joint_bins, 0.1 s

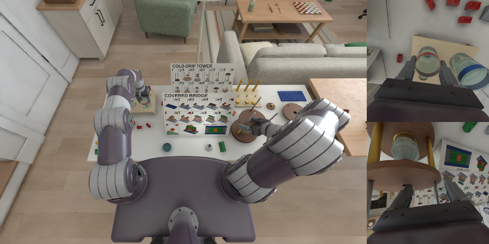R joints 52 25 71 69 84 45 -160, 399 -368 873, 62 35 -70, -50 87 -1, 80. L joints 8 78 10 44 0 49 -8, 596 259 820, -1 0 -100, 0 100 0, 57. Torso joints 771. Base. Head 0 62. Camera 8 -1 1628, 47 0 -88, 0 -100 0

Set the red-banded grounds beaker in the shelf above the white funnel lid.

131 122 127 133 124 129 130 217 128 117 131 136 128 128 128 129 128 128 128 128 128 128
